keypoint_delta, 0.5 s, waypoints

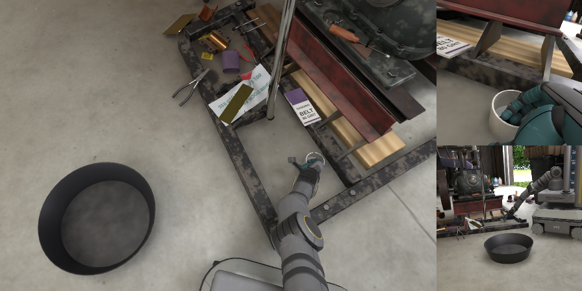R 340 1055 483, -19 85 50, 93 -1 36, 33, tips 13 18 105, 18 62 105, 4 66 104. Camera 1084, 2 88 47, 100 -2 0

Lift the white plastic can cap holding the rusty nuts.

R501503499510499504487500496t500507500i500489500m499502501
